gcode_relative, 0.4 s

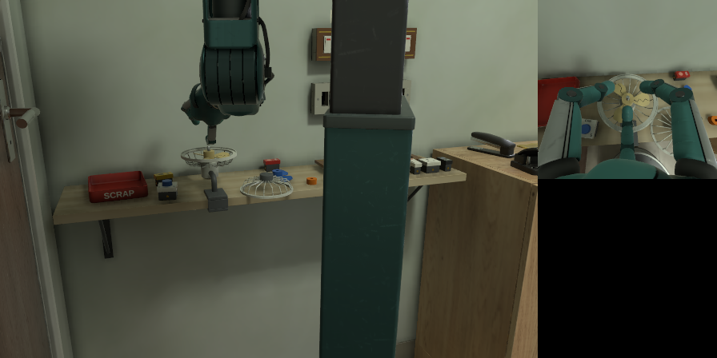R 268 -386 164, 35 -74 -57, -91 -12 -41, 44, tips 0 -30 152, 26 15 153, -26 15 153. Base. Camera -126 700 365, 21 -94 -28, -98 -21 -1

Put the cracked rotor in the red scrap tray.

G91 G1 X2.3 Y-2.3 Z-5.0 A4.7 B3.7 C3.7 S41.4
M100 (index) -0.7 0.2 0.4
M100 (middle) 1.2 0.5 0.0
